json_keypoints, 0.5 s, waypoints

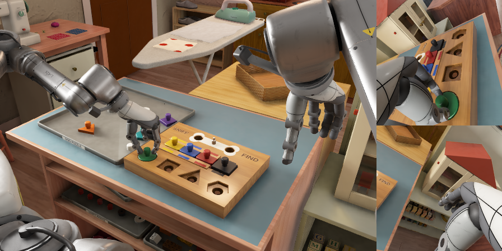R 528 -321 291, 0 0 -100, 100 0 0, 104, tips 9 -10 133, 25 112 135, 7 113 135, -11 113 131. L 518 119 62, 3 -4 -100, -68 73 -5, 11, tips 15 -32 134, 16 -71 136, 7 -47 73, -11 -44 65. Camera 33 -536 611, 61 61 -50, 71 -70 1
{"right": {"points": [528.7, -321.2, 411.5, 466.6, -321.3, 291.6, 590.3, -321.3, 291.4], "thumb": [8.8, -10.0, 133.1], "index": [24.9, 112.2, 134.9], "middle": [6.5, 112.7, 135.3], "ring": [-11.4, 113.1, 131.3]}, "left": {"points": [513.4, 123.6, 182.3, 507.0, 130.2, 61.6, 528.1, 107.7, 63.2], "thumb": [15.5, -31.8, 134.2], "index": [16.3, -70.6, 135.8], "middle": [7.1, -47.3, 72.8], "ring": [-10.8, -44.3, 65.3]}}

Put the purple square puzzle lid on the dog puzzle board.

{"right": {"points": [528.8, -321.1, 411.4, 466.8, -321.3, 291.5, 590.5, -321.2, 291.3]}, "left": {"points": [513.4, 123.5, 182.2, 502.9, 134.4, 61.3, 532.4, 103.1, 63.5], "thumb": [14.6, -23.7, 134.3], "index": [16.5, -78.7, 135.8], "middle": [7.1, -46.6, 79.6], "ring": [-10.7, -43.6, 70.5]}}
